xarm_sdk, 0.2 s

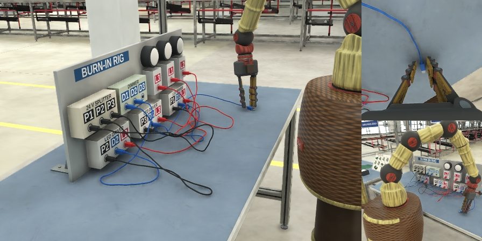R 288 -467 28, -6 19 -98, -95 -30 0, 30. Camera 572 1162 558, 1 -94 -35, -100 1 -4
arm.set_servo_cartesian([288.4, -467.1, 27.5, -180.0, 11.6, -72.5])
arm.set_gripper_position(193)

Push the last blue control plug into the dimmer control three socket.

arm.set_servo_cartesian([287.8, -466.0, 23.9, -179.9, 11.5, -72.5])
